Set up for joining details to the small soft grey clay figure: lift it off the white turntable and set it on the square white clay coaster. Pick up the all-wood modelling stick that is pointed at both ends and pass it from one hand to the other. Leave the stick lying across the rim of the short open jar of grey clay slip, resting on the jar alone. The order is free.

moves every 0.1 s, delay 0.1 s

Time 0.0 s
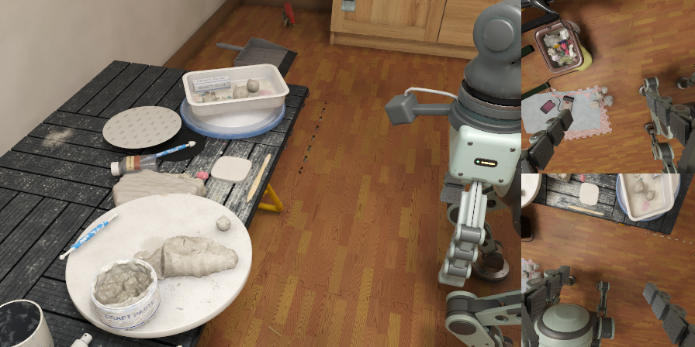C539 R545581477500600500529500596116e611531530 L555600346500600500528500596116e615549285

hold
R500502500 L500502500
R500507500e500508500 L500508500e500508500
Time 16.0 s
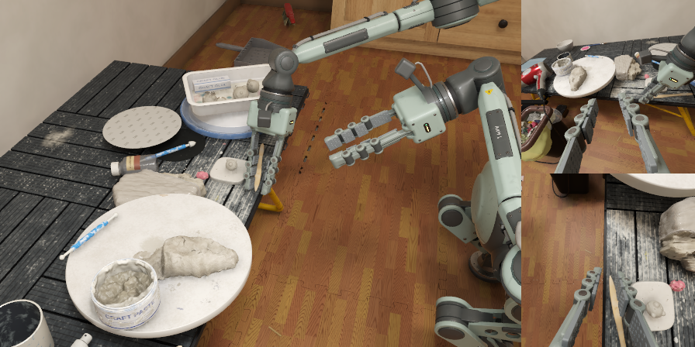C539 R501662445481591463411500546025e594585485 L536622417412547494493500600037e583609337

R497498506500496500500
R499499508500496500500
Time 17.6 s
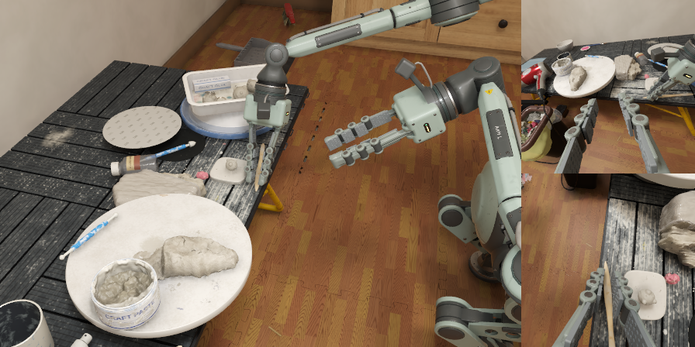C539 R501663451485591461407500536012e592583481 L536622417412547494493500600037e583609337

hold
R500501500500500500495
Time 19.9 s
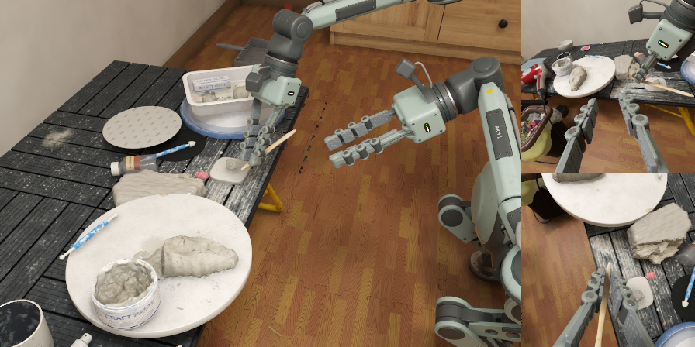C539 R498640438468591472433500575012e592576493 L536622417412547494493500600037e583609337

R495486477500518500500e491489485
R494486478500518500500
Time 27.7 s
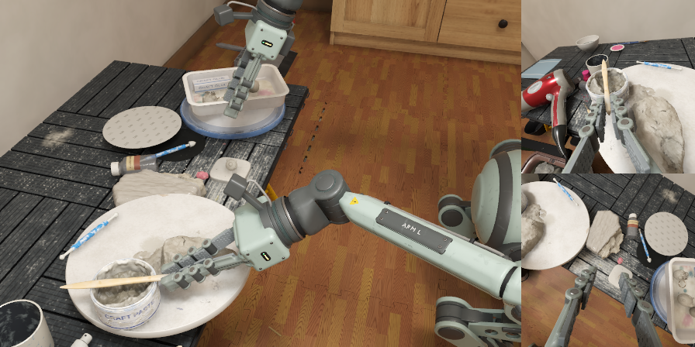C539 R491614444458591497494500600041e588562491 L473636363412547487486500599009e585591311

hold
L500501500500500500523
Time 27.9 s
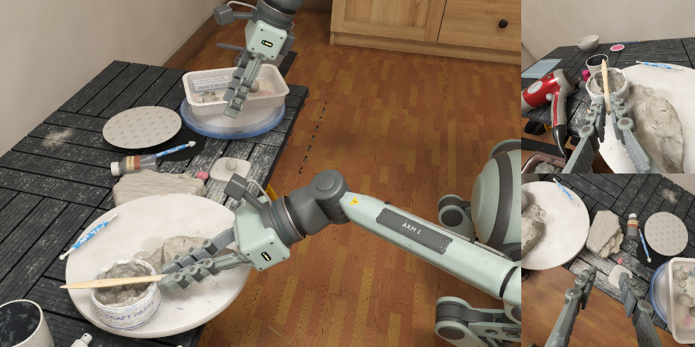C539 R491614444458591497494500600041e588562491 L473636363413547487486500599009e585591311

hold
hold
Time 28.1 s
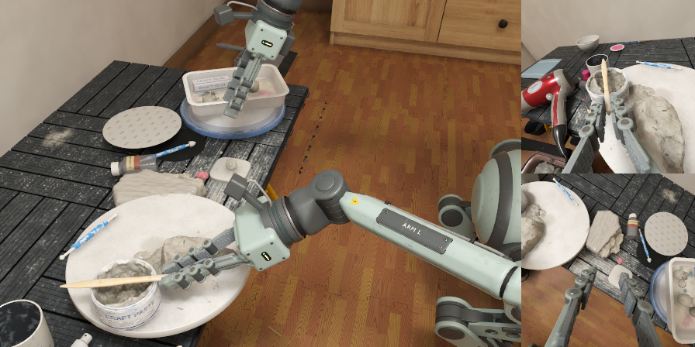C539 R491614444458591497494500600041e588562491 L473636363412547487486500599009e585591311

hold
hold
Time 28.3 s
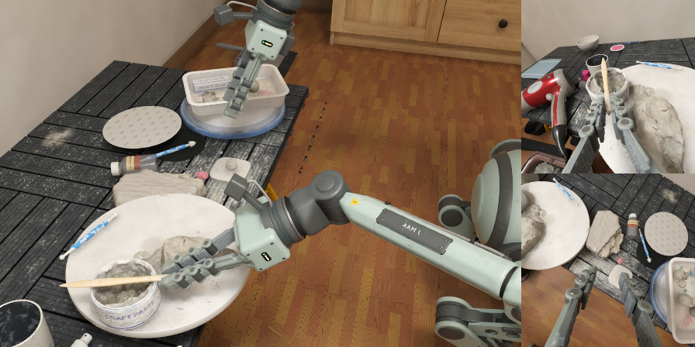C539 R491614444458591497494500600041e588562491 L473636363412547487486500599010e585591311

hold
hold
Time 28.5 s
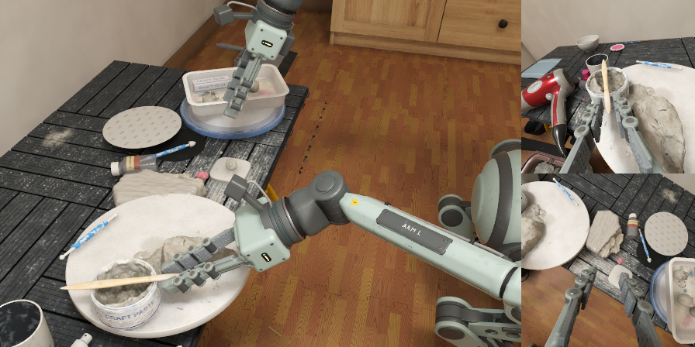C539 R491614444458591497494500600041e588562491 L473636363413547487486500599032e585591311

hold
L506496501
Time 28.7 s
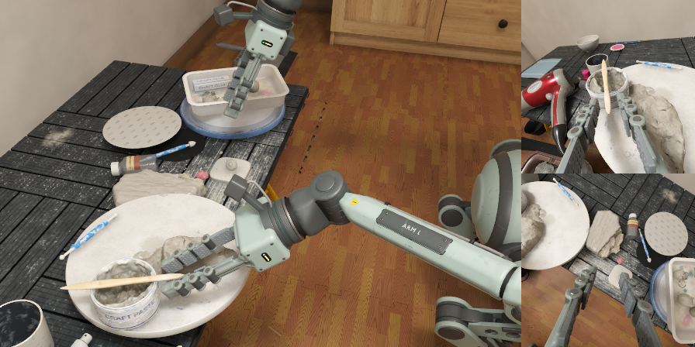C539 R491614444458591497494500600041e588562491 L473636363413547487486500599032e585591311

L515490502
L526484503e507489485
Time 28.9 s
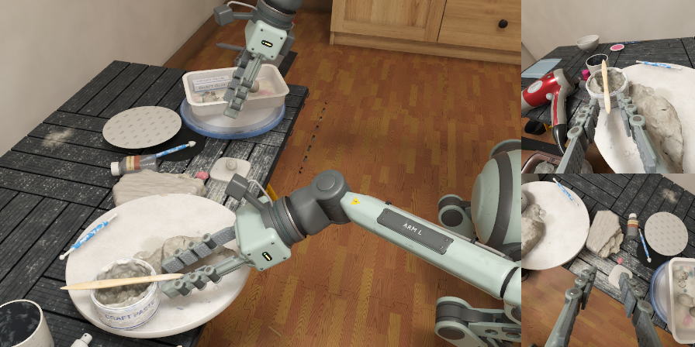C539 R491614444458591497494500600041e588562491 L475635363413547487486500599032e586590309

L535478504
L541474506
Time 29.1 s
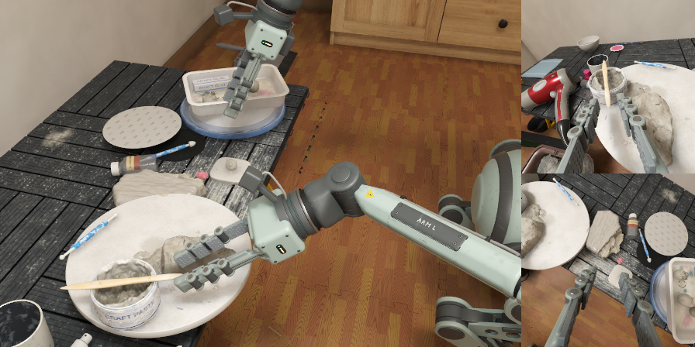C539 R490614444458591497494500600041e588562491 L482631364413547488486500599032e588587305

L542473506
L536477505
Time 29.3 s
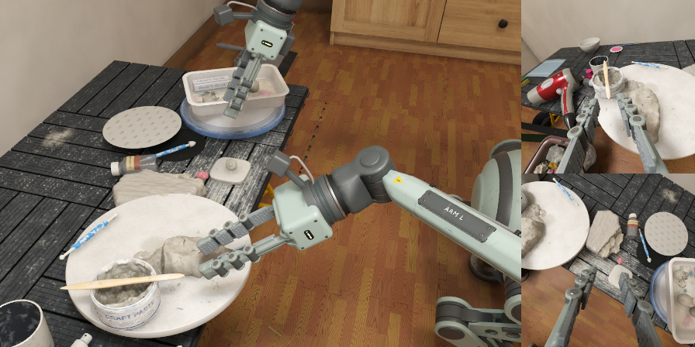C539 R491614444458591497494500600041e588562491 L492625365412547488486500599032e591585301

L527483503
L516490502
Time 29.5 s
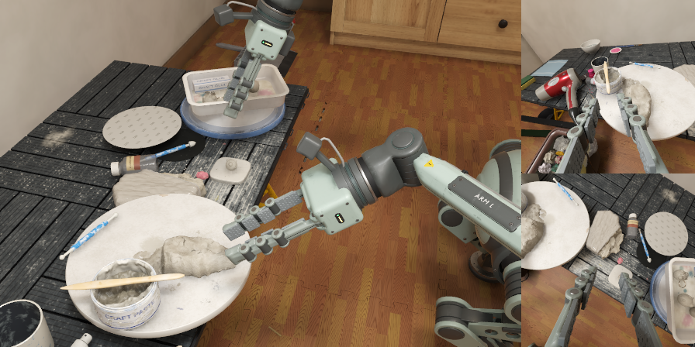C539 R491614444458591497494500600041e588562491 L499620366412547488486500599032e593583299

L506495501
hold
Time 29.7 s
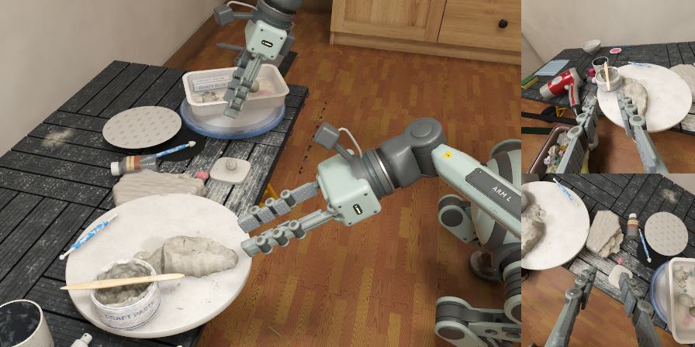C539 R491614444458591497494500600041e588562491 L502619367412547488486500599032e593583298

hold
hold
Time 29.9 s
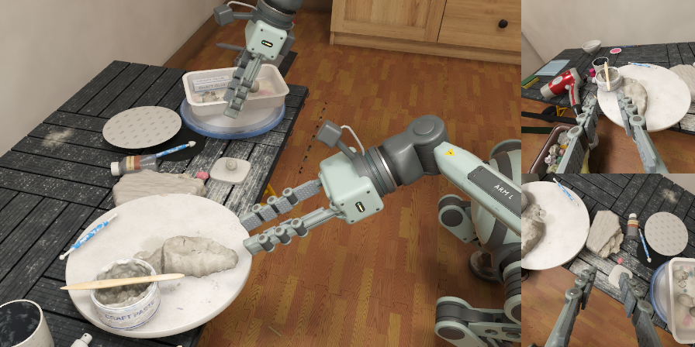C539 R491614444458591497494500600041e588562491 L502619367413547487486500599032e593583298

hold
hold
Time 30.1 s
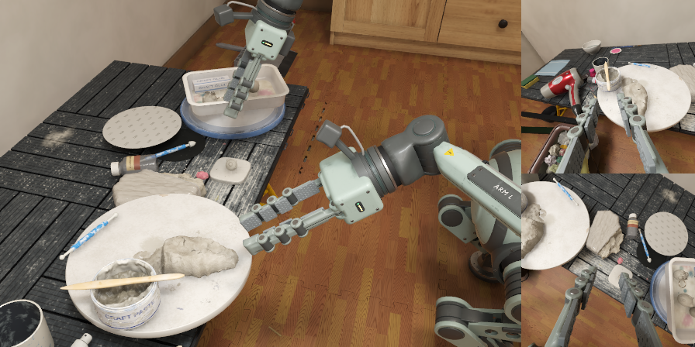C539 R491614444458591497494500600041e588562491 L502619367413547487486500599032e593583298

hold
hold
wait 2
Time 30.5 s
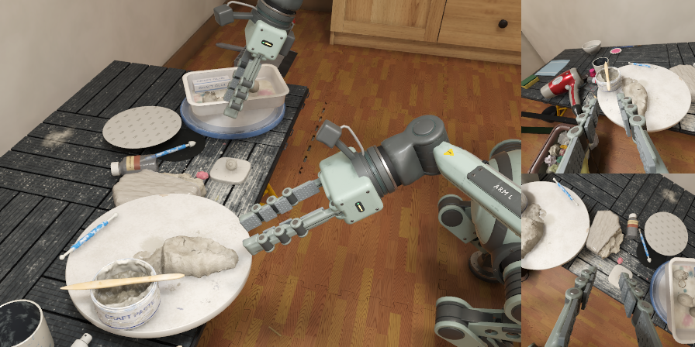C539 R491614444458591497494500600041e588562491 L502619367412547487486500599032e593583298

hold
hold
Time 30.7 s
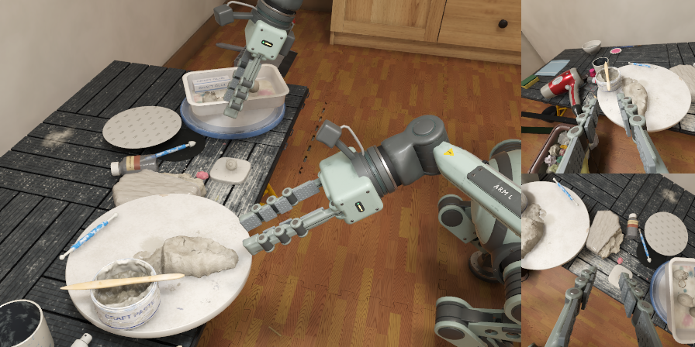C539 R491614444458591497494500600041e588562491 L502619367412547487486500599032e593583298

hold
hold
hold
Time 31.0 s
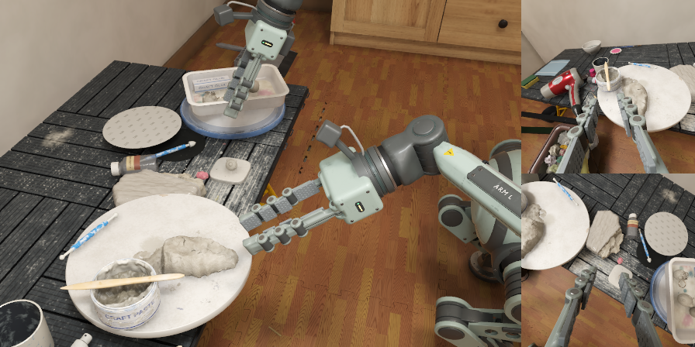C539 R491614444458591497494500600041e588562491 L502619367412547487486500599032e593583298

done
